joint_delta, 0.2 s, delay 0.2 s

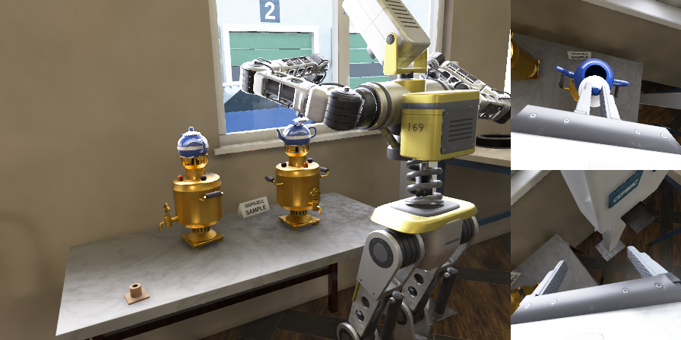R joints -10 77 48 122 -111 107 45, 360 -484 462, 48 -29 -83, -52 -86 0, 110. L joints 110 25 -86 106 -103 89 78, 482 41 473, 57 -4 -82, -7 -100 0, 17. Torso joints 454. Base. Camera -643 836 565, 87 -45 -22, -47 -88 -6

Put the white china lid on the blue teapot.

R500501499499500499500500 L493493495472492490481483 B500500500
